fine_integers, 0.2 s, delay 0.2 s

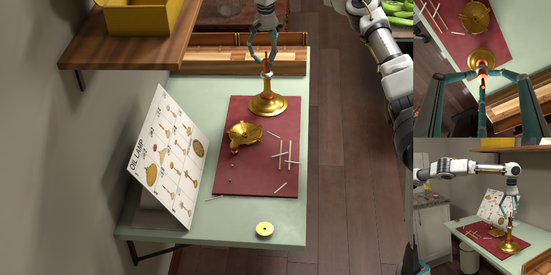R 403 -792 1038, 1 -1 -100, 46 -89 2, 37, tips 0 -25 199, 22 12 199, -22 13 199. Base. Camera 384 891 2134, 12 -75 -65, -99 -8 -10
40301,-79172,103794,30366,7394,85,3676,0,-2454,19906,2150,1217,19914,-2154,1288,19920,0,0,0

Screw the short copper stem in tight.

40262,-79137,103796,30139,8572,2,3721,0,-2383,19900,2101,1180,19907,-2194,1302,19914,1,13,2
